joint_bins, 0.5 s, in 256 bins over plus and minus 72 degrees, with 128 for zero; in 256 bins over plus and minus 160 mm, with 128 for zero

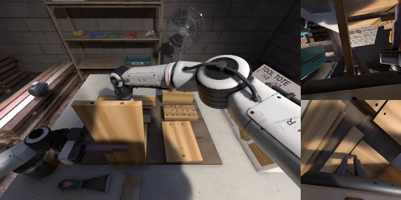R joints 96 -16 -117 50 -66 73 120, 501 103 59, 0 0 -100, -87 -50 0, 22. L joints 5 60 -27 118 146 -53 87, 329 78 193, -1 -100 0, 100 -1 0, 41. Torso joints 314. Base. Head 0 43. Camera 152 0 529, 73 0 -68, 0 -100 0

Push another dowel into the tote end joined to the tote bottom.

128 128 128 128 128 128 128 44 128 128 128 128 128 128 128 99 128 128 128 128 128 128
